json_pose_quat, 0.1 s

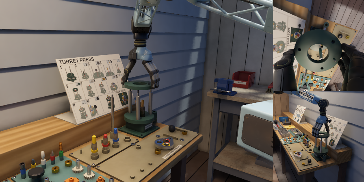R 914 24 247, 0 -1 -100, -79 -61 1, 152, tips 0 -90 177, 30 79 179, 0 85 179, -30 79 178. Camera -99 604 488, 85 -47 -24, -48 -88 2
{"arm": {"position": [0.914, 0.024, 0.247], "rotation": [0.006, 0.896, -0.443, 0.000], "gripper": 0.152, "thumb": [0.000, -0.090, 0.177], "index": [0.030, 0.079, 0.179], "middle": [0.000, 0.085, 0.179], "ring": [-0.030, 0.079, 0.178]}}

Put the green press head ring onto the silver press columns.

{"arm": {"position": [0.913, 0.023, 0.250], "rotation": [0.006, 0.896, -0.443, 0.001], "gripper": 0.137, "thumb": [0.000, -0.066, 0.184], "index": [0.030, 0.067, 0.181], "middle": [0.000, 0.074, 0.182], "ring": [-0.030, 0.064, 0.181]}}
